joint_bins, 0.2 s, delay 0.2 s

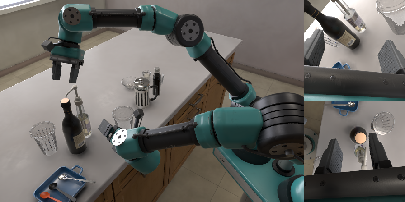R joints 4 33 50 6 77 114, 729 -404 355, 36 38 -85, 83 -55 10, 47. L joints -29 49 82 85 38 13, 613 -257 193, 18 -95 -25, -71 5 -70, 94. Camera 740 334 783, -33 -72 -61, -91 41 1

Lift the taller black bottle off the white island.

122 145 107 98 157 132 128 131 141 117 160 135 157 255
